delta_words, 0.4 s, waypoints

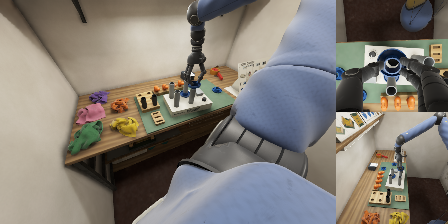R 181 378 686, 7 98 -17, -95 1 -31, 37, tips 0 -30 177, 15 29 178, -15 30 178. Base. Head -46 44. Camera 630, 0 70 72, 100 0 0

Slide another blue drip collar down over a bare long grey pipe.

R left 2 down 6 near 1 tipleft 1 close 15t500515496i500487497m500488497 B500500500
